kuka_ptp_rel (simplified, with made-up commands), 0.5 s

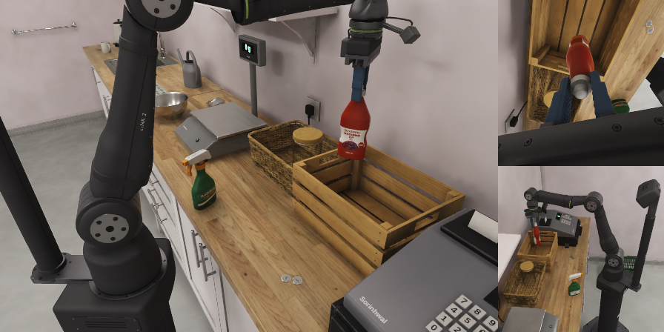R joints -22 27 59 0 94 48, 546 211 361, 0 0 -100, -44 -90 0, 27. Camera 357 -546 630, -7 86 -51, 100 6 -5

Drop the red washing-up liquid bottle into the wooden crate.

PTP_REL {A1 0.98, A2 1.74, A3 -0.44, A4 0.27, A5 -1.27, A6 -1.82}
GRIP(23.7)
